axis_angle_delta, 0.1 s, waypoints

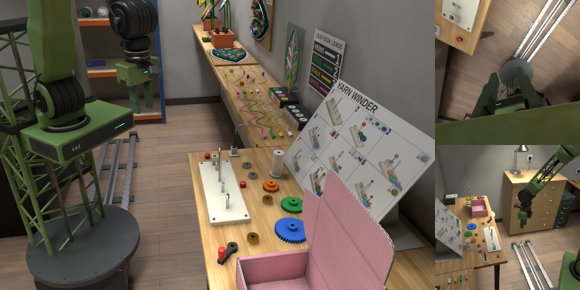R 501 -49 205, -1 0 -100, -10 -99 0, 36. Base. Camera 1128 -697 580, -45 75 -48, 86 51 0

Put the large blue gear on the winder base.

position: 9.5 -0.4 -3.0; rotation: -0.01 -0.35 -0.94 1.3
base: 0.0 0.0 0.0
